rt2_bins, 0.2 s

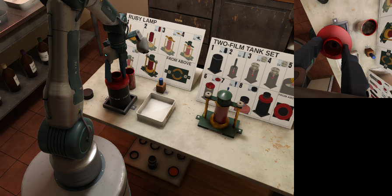R 478 113 171, -1 0 -100, 88 -47 -1, 57. Base. Camera -276 -473 945, 61 37 -70, 49 -87 -5

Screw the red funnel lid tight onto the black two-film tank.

0 127 129 128 128 128 141 94 128 128 128
